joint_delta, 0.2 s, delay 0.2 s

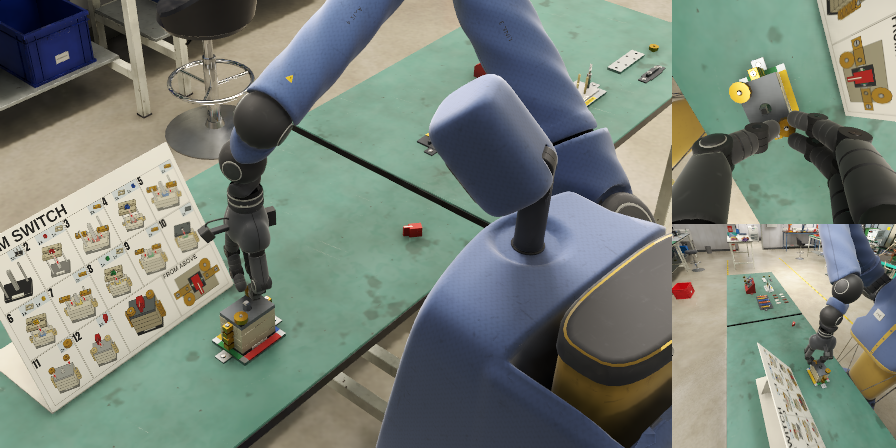R joints 135 9 -121 124 -47 26 -140, 553 72 103, 0 1 -100, 95 -32 -1, 8, tips 0 -16 176, 15 13 176, -15 16 178. Torso joints 559. Base. Camera -477 835 1236, 57 -54 -62, -69 -73 0

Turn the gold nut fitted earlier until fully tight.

R498498500498496501516492t500524488i500484493m500480491 B500500500
